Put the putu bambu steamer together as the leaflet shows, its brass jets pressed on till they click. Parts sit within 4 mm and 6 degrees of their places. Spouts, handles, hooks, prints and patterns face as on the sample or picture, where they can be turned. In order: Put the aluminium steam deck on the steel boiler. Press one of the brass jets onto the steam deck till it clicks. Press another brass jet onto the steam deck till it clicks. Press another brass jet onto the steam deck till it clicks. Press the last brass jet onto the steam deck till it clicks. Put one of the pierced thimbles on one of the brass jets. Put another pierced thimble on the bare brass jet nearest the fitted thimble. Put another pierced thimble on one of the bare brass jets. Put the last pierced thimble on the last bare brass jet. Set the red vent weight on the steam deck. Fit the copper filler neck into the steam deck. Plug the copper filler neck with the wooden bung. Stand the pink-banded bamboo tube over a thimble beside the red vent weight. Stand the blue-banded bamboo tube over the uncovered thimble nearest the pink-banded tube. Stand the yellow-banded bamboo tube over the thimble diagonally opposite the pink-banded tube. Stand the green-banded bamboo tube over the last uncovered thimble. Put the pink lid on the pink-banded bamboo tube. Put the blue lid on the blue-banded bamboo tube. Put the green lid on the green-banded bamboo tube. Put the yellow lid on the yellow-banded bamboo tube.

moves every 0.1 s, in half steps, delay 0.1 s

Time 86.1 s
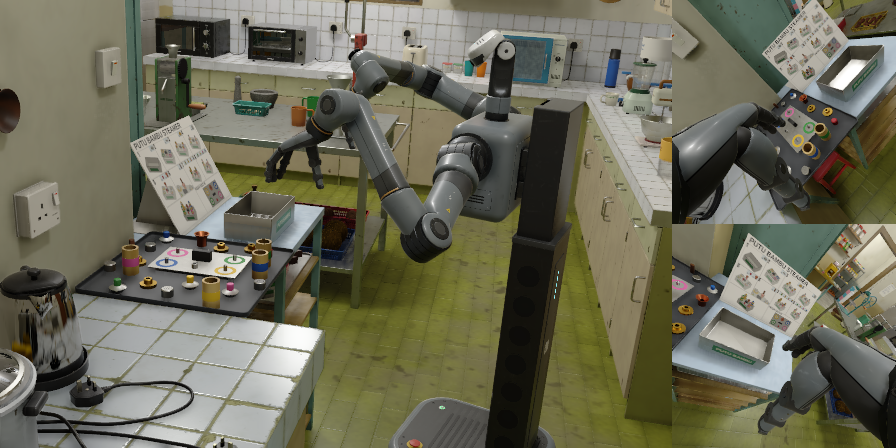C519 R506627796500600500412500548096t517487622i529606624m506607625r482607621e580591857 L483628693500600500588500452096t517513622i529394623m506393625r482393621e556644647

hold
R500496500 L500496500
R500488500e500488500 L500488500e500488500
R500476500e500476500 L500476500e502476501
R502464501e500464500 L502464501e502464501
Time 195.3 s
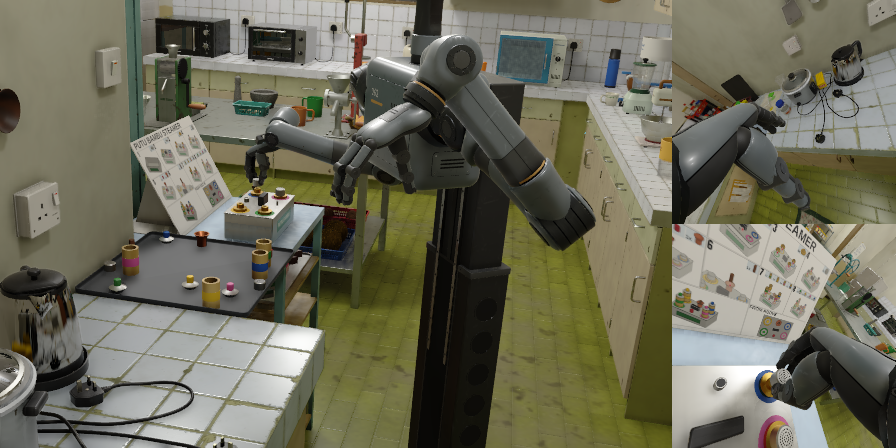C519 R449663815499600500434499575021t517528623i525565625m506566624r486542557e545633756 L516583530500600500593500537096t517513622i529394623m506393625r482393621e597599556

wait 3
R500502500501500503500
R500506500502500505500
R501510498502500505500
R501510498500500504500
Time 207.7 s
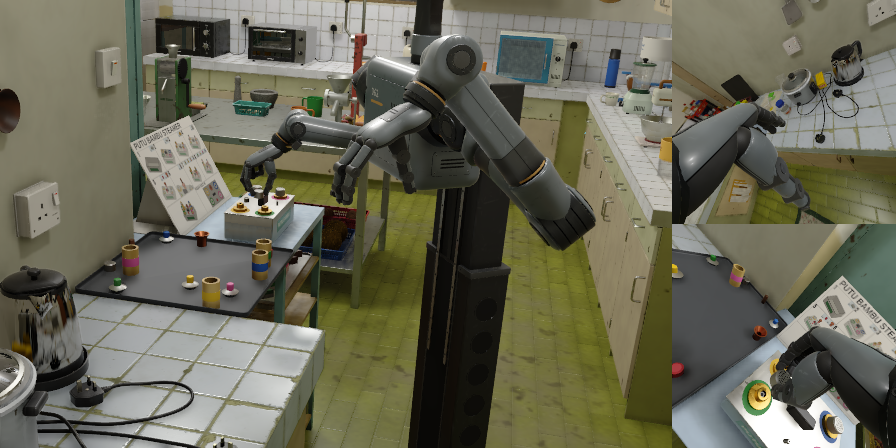C519 R454660773498600499400498495020t516526624i525563625m506564625r486543556e566619760 L516583530500600500593500537096t517513622i529394623m506393625r482393621e597599556

R516514494500502500500
R511510494
R506506496
hold
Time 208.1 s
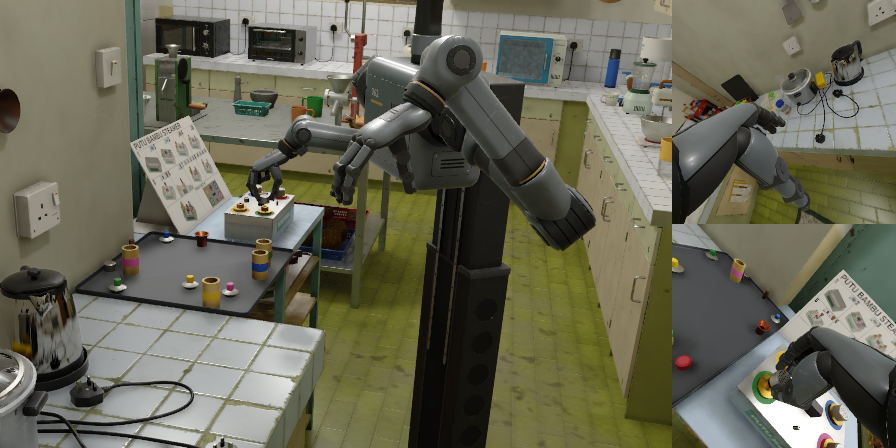C519 R458663773498600500400498497020t516526624i525563625m506564625r486543556e570618756 L516583530500600500593500537096t517513622i529394623m506393625r482393621e597599556

hold
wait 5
R500502500
R499506497
R499510497502500501500
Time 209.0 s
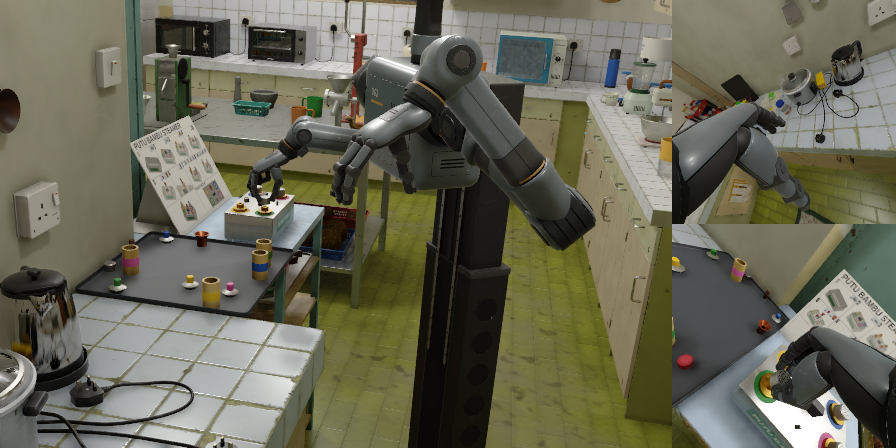C519 R458663772498600500400498497020t516526624i525563625m506564625r486543556e570618756 L516583530500600500593500537096t517513622i529394623m506393625r482393621e597599556

R499512497
R500512500
R500512500
R500512500
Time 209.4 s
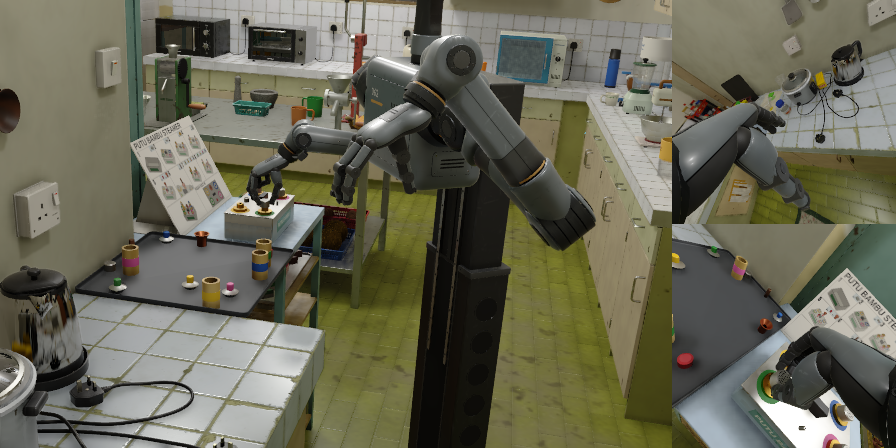C519 R458666772498600500400498497020t516526624i525563625m506564625r486543556e570619755 L516583530500600500593500537096t517513622i529394623m506393625r482393621e597599556

R500510500
R500510500
R500508500
hold
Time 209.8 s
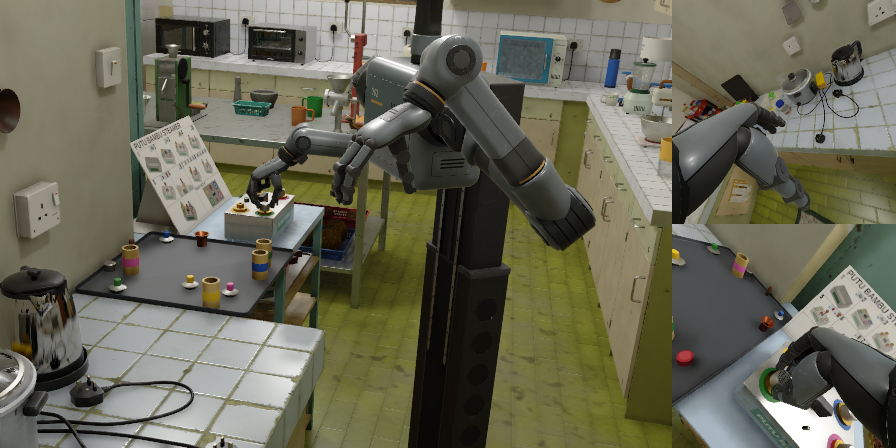C519 R458668772498600500400498497020t516526624i525563625m506564625r486543556e570620754 L516583530500600500593500537096t517513622i529394623m506393625r482393621e597599556

hold
Rt502512497i500494498m500494497
Rt500503500i500498500m500499500
Rt500499500i500501500m500501500
Rt500499500i500501500m500501500
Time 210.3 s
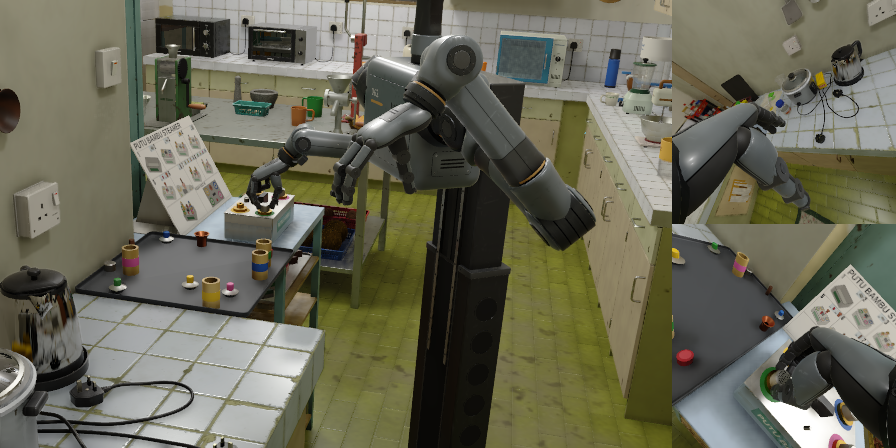C519 R458668772498600501400498497021t516526624i525563625m506565625r486543556e570620754 L516583530500600500593500537096t517513622i529394623m506393625r482393621e597599556

Rt500498500i500502500m500502500
Rt500498500i500503500m500503500
Rt500494500i501510500m500508500r500499502
Rt500490500i501513500m500511500r500499505
